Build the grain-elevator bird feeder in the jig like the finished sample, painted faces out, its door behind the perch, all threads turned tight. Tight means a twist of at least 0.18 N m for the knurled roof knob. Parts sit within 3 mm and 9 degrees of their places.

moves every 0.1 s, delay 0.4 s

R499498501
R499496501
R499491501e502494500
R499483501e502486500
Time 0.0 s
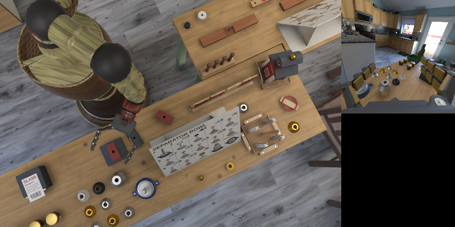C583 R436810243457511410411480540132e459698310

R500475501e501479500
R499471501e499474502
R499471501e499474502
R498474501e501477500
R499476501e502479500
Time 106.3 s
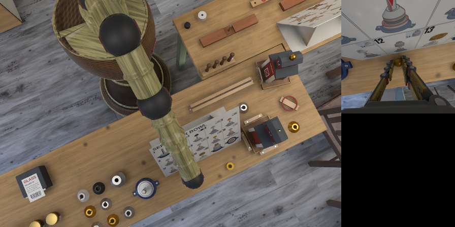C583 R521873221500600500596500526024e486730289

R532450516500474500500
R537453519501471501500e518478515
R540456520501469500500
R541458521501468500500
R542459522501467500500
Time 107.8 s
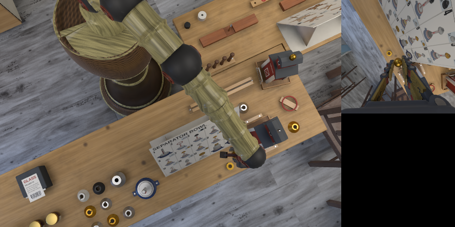C583 R570820245500600500494500600024e506695308

R546472528500470500500
R547474529500472499500
R546479529501475499500
R536489524501483499500
R524499516500491499500
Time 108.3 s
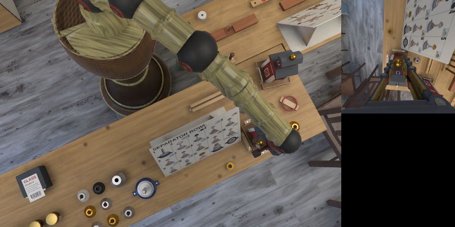C583 R594805257500600500441500581024e516692316

R510507508
R503508504
R498507502
R498505502
hold
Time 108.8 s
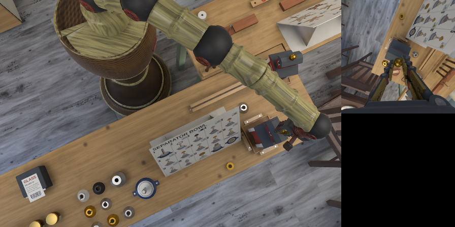C583 R613800268500600501419500559024e526697321

hold
Re505516498
hold
hold
R498497501
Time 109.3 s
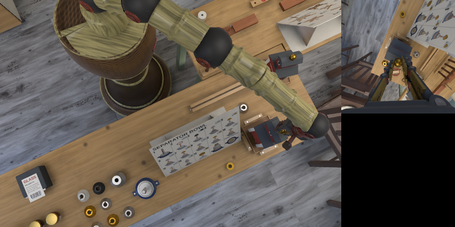C583 R613803268501600501419500559024e527699321

hold
R498498502
R498500502
R498502502
R498503502
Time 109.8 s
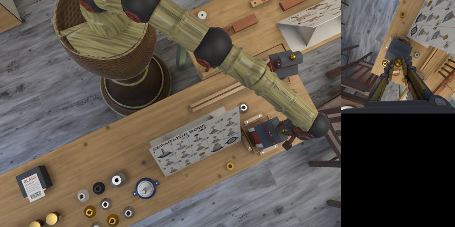C583 R613803268501600501419500559024e527700321

R498502502499499500500
R498501502
R499500502
R499501502
R499503501
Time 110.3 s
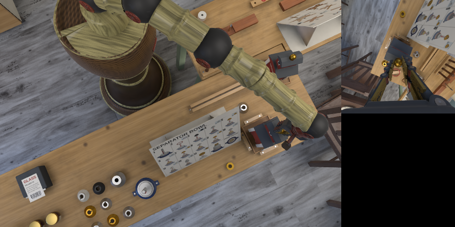C583 R613805268501600501419500559024e527701321

R498504501
R498504502
hold
hold
hold
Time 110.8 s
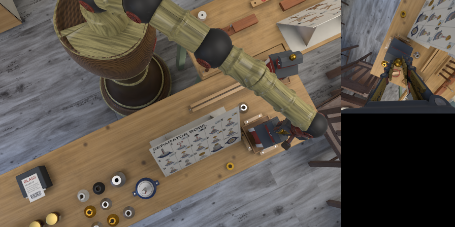C583 R613807268500600500419500558024e527702321

R499499501500525501506
R498499501501549501500
R498499501501562500500
R498499502500563500500
R498499502500563500500
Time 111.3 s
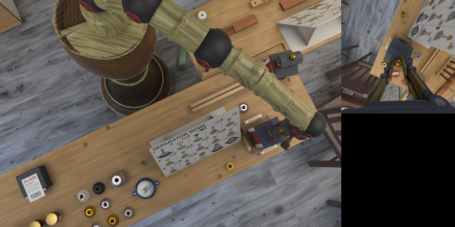C583 R613808268501600500420501560024e527702321

R498499502500563500500
R498499502501563500500
R498499502501563500500
R498499502500563500500
R499499503500563500500
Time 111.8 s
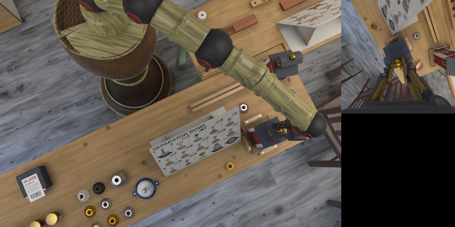C583 R613808268500600499513500599024e528702321

R499499503500563500500
R499499503500563499500
R499499503500563499500
R499499503500563499500
R499499502500563500500
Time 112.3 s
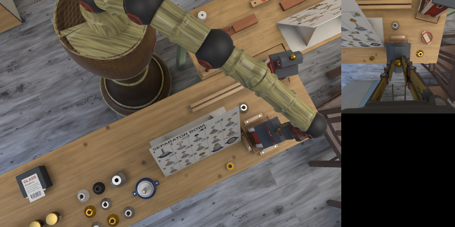C583 R613808268499600500594501534024e528701321

R499499502500563500500
R500499502500563499500
R500499502500563499500
R500499502500563500500
R499499502500560500510
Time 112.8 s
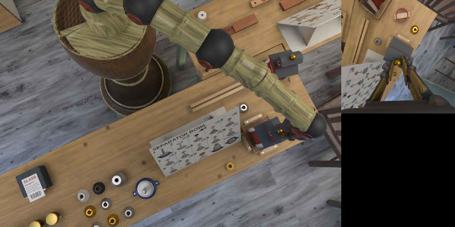C583 R613808268499600500574501433024e529701321

R499499502499544500500
R499499501499527500500
R500499502500512500500
Re499526502
Re498524502
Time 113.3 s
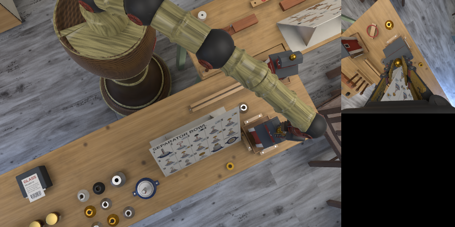C583 R613808268500600501477501403024e529700320

Re498522501
Re500521502
Re500523502
Re500523502
Re500523502
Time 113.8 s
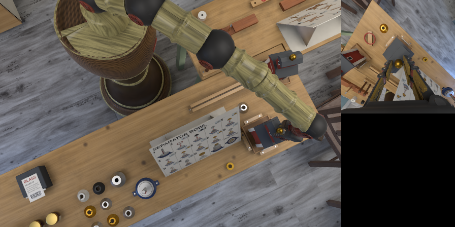C583 R613809268500600501462501407034e529701321

Re500522502
Re500522502
Re500522502
Re500522502
Re499522501
R497498502
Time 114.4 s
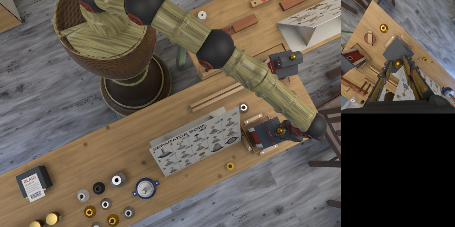C583 R613808268500600501462501407034e529701321

Re499521502
Re499521501
hold
Re502515500
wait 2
R499497501499475500500
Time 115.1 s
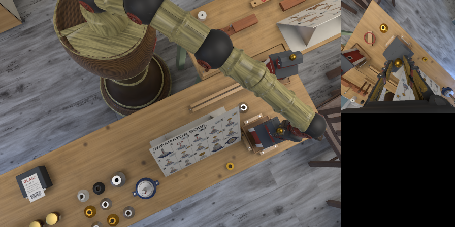C583 R613809268500600501462501407034e528702321

R499497502499450499500
R499497502500437499500
R498498502500436500500
R498498501500435500500
R498498502500435500500
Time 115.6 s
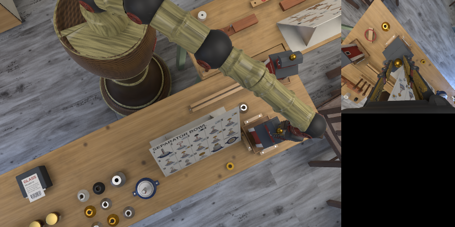C583 R613808268500600500483500402034e528703321

R498497502500436500500
R498497502500436500500
R498498502500436500500
R498498502500435500500
R498498502500435500500
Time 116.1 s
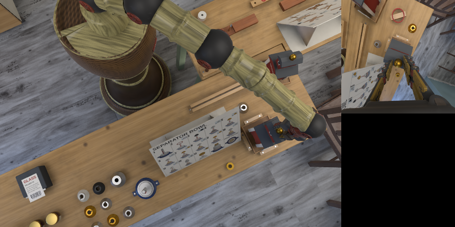C583 R613808268500600500581500441034e528702321

R499498501500436499500
R499498501500436499500
R498498501500436500500
R499497502499435500500
R499498502499435500500
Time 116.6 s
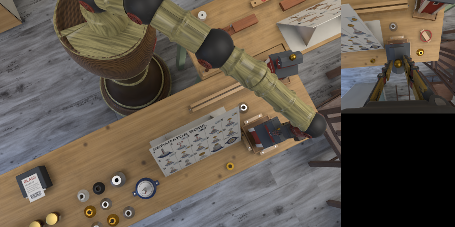C583 R613808268500600500588500547034e528701321

R499498502500435499500
R498498502500436500500
R498498502500436500500
R498498502500436500500
R498498502500436500500
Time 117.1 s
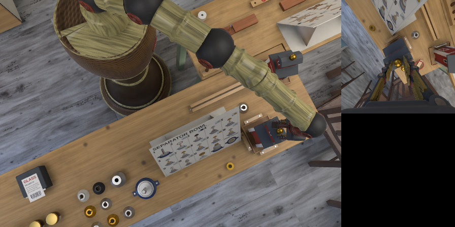C583 R613808268500600500485500599034e528700321

R498498501500435499500
R499497502500435499500
R499497502500436499500
R499498502499436500500
R498499502499439500487
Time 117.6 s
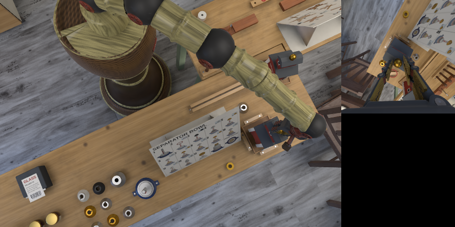C583 R613808268500600500405500530034e529699321

R498498502500454500500
R498497502500472500500
R498498501500488500500
Re498529503
hold
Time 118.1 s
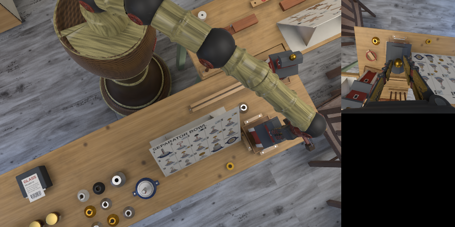C583 R613808268500600500421500439034e529699321

R499497502
hold
hold
R498497502500500500495
hold
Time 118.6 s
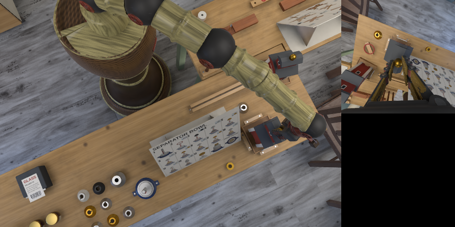C583 R613809268500600500432500427024e529699320

hold
R498497502500525500500
R498497502500549500500
R498497502499563500500
R498497502499564500500
R499497502500565500500
R499497502500565500500
R499497501500564500500
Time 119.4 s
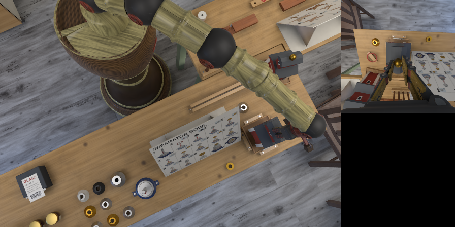C583 R613809268500600500404500472024e529698320

R499497502500564500500
R498497502500564500500
R498497502500565500500
R499497502501565500500
R499497502501565500500
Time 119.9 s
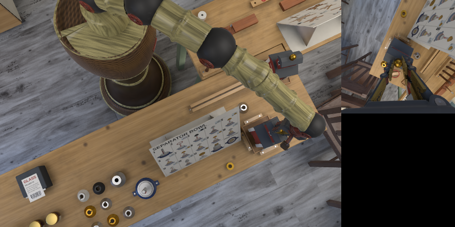C583 R613809268500600500425500566024e529698320

R498497502501564500500
R498497503501564500500
R498497503501565500500
R499497502500565500500
R499497502500565500500
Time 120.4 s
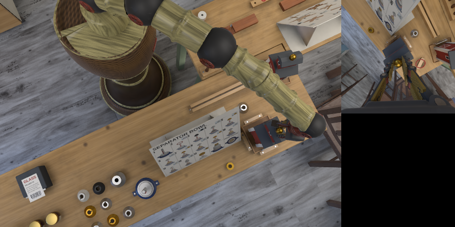C583 R613809268500600500526500596024e529697320

R499497502500564500500
R499497502500564499500
R498497502500564499500
R499497502500565499500
R499497502500565500500
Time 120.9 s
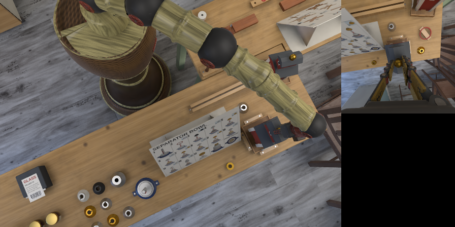C583 R613809268499600500598501518024e530697320

R499497502500565500500
R499497502500564500500
R499497502499564500500
R499497502499561500510
R498497501499546500500
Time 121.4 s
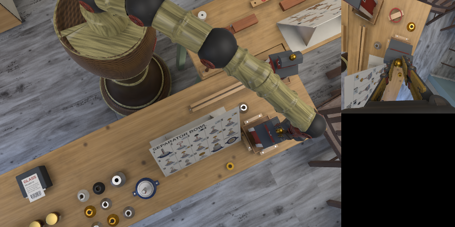C583 R613809268499600500560501420024e530697320

R498497501500528500500
R498497501500512500500
Re501519502
hold
Re501518501
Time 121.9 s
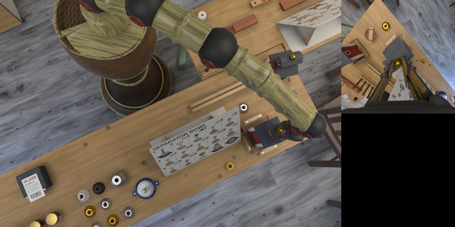C583 R613809268500600500469500405024e530697320

R499498502
hold
hold
hold
R498498502500476499500
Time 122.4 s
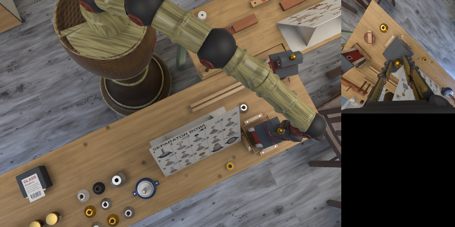C583 R613809268500600501463500407034e529698320

R498497502500451499500
R498497502499436500500
R499498502499435500500
R499498502500436500500
R499498501500436500500
R499497501500436500500
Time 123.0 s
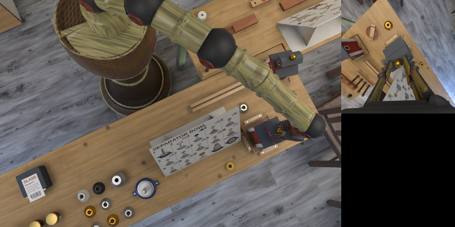C583 R613809268500600501493501400034e529698320

R498498502500435500500
R498498502500435500500
R498498502500436499500
R499497501500436500500
R498498501500436500500
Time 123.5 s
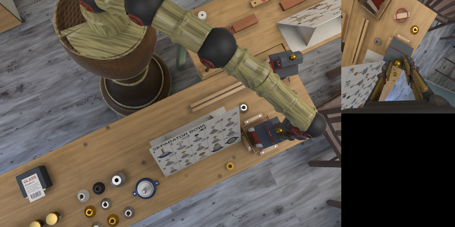C583 R613809268500600500587500450034e529698320

R499498502500435500500
R498498502500436500500
R499497502500436500500
R498498502500436500500
R499498502500435499500
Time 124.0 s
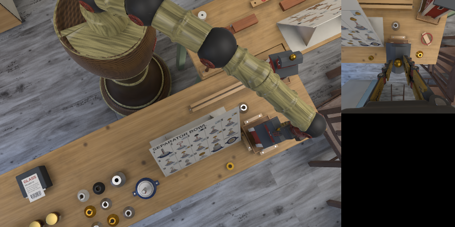C583 R613808268500600500583500556034e530697320

R498498501500435499500
R498497501500436500500
R498498502499436500500
R499498502499435500500
R499498502500435500500
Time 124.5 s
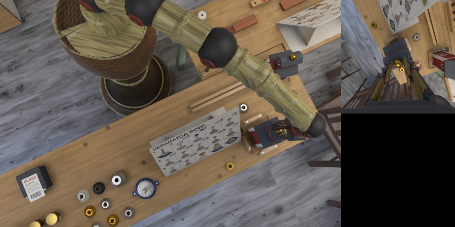C583 R613809268500600500475500597034e529697320

R499498502500436500500
R498499502500436499500
R498498502500436499500
R498497501500439500487
R499497502500454500500
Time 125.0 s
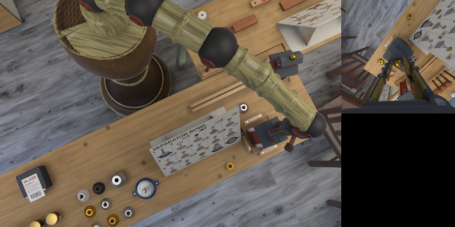C583 R613808268500600500402500519034e530697320

R499498502500472500500
R499498502500488500500
hold
hold
Re500520502
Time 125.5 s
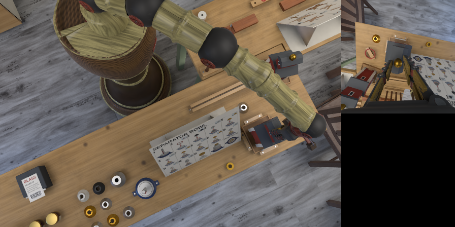C583 R613809268500600500428500431034e530696320

Re500520502
R498498502500500500496
hold
hold
R498498502499525500500
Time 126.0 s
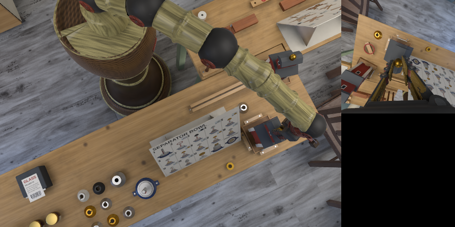C583 R613809268500600500432500427024e529698320

R498498502499550500500
R498498502500563500500
R498498502500564500500
R498498502500565500500
R498498502500565501500
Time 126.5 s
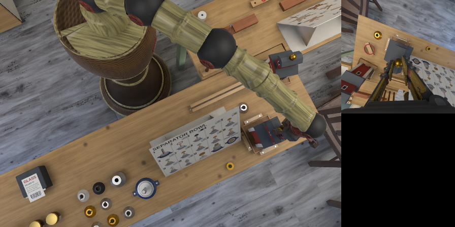C583 R613809268500600500425500434024e529698320

R498498502500564501500
R498498502500564501500
R498498502500564500500
R498498502501565500500
R498498502501565500500
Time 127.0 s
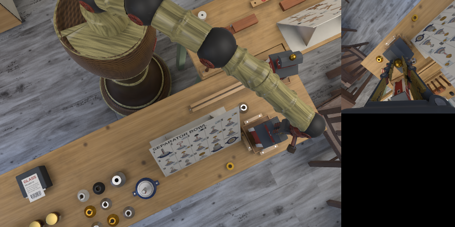C583 R613809268501600500407501538024e529697320

R498498502501565500500
R499498502500564500500
R499498502500564500500
R499498502500564500500
R499498502500565500500
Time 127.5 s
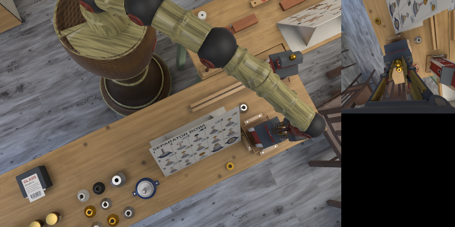C583 R613809268500600500493500600024e529697320

R499498502500565500500
R499497502500565499500
R499497502500564499500
R499498502500564499500
R499498502500564499500
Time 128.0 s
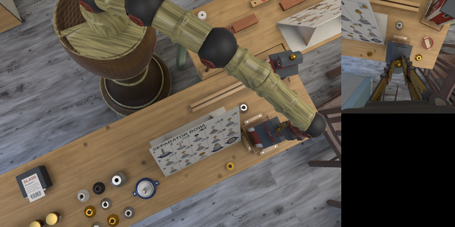C583 R613809268499600500587501550024e530697320

R499498502500565499500
R499498502500565500500
R499498502500565500500
R499498502500564500500
R499497502499561500510
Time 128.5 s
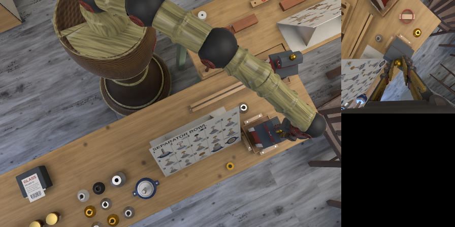C583 R613809268500600500583500444024e530697320

R499497501499546500500
R499497501500528500500
R498497501500512500500
hold
R498498502
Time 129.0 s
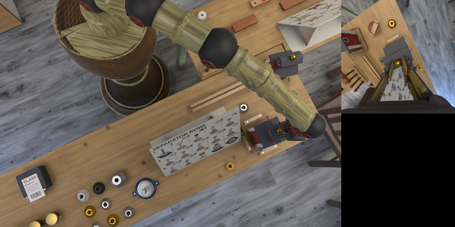C583 R613809268500600501487500401024e530697320

hold
hold
hold
hold
R499498502500475499500
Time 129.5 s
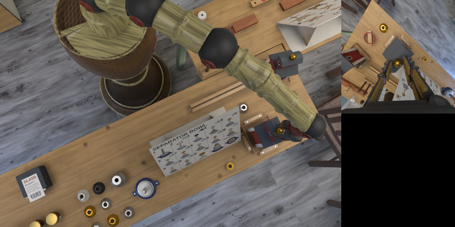C583 R613809268500600500463500407034e530697320

R499498502500451499500
R498498502500437500500
R498498501499436500500
R498498502500435500500
R499497502500435500500
R498498502500435500500
R498498501500436499500
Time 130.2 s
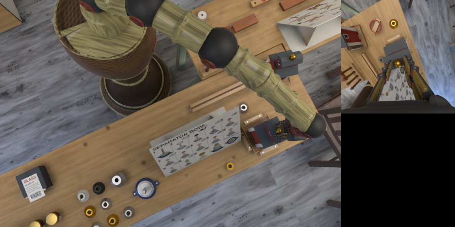C583 R613809268500600500515500401034e530696320

R498498501500436499500
R498498502500436500500
R499498502500435500500
R499498502500435500500
R499498501500436500500
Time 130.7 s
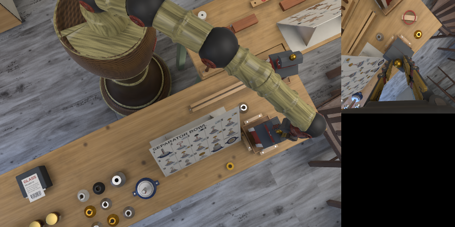C583 R613809268500600500598500482034e530695320

R498498502499436500500
R499497502500436499500
R499497502500435499500
R498498501500435500500
R498498501499436500500
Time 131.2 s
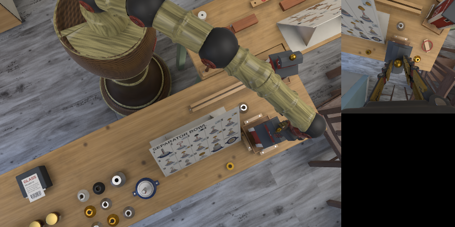C583 R613809268500600500568500573034e530696320

R499498502499436500500
R499497502500436499500
R499498502500435500500
R499497501500436500500
R499498502500436500500
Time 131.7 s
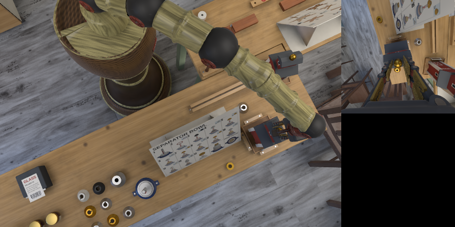C583 R613809268500600500464500593034e530696320

R498498502500436499500
R498498502500435499500
R498498502500438500487
R499497501500454500500
R498498502500473500500
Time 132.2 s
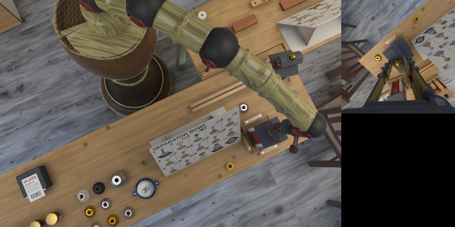C583 R613809268500600500400500509034e530696320

R498498501500488499500
hold
hold
hold
hold
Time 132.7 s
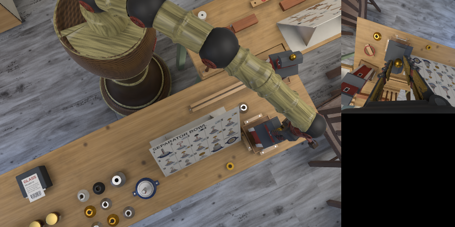C583 R613809268500600500430500429033e530695319

R499497502500500500496
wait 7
R499497502499525500500
R499497502499550500500
R499497502500564500500
R499497502500564500500
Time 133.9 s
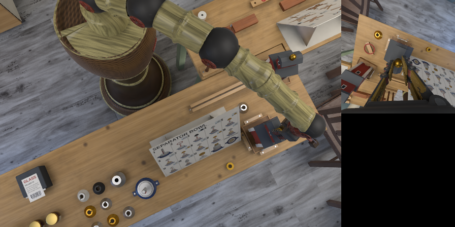C583 R613809268500600501432501426024e530695319

R499497502500565500500
R499497502500565500500
R499497502501565500500
R498497502501564500500
R498497502500564500500
